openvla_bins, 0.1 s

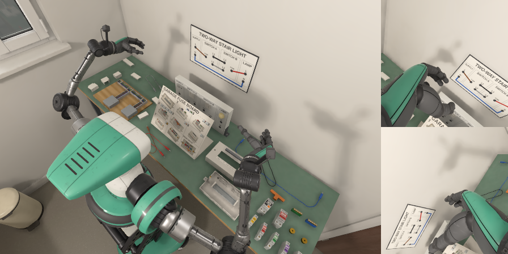R 230 13 728, -16 -74 65, 91 15 39, 96, tips 15 -12 123, 21 106 124, 4 106 125, -13 107 122, -28 104 102. L -257 -406 1044, 90 23 38, 5 79 -61, 46, tips 15 -16 124, 24 -76 125, 6 -78 125, -10 -40 66, -22 -39 60. Base. Camera 1146, 2 -59 -80

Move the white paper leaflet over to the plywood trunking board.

128 128 128 128 128 128 255 128 128 128 128 128 128 128 128 128 128 128 128 128 128 128 137 134 143 119 130 136 110 128 125 128 128 128 128 128 129 128 128 128 128 128 128 128 128 128 128
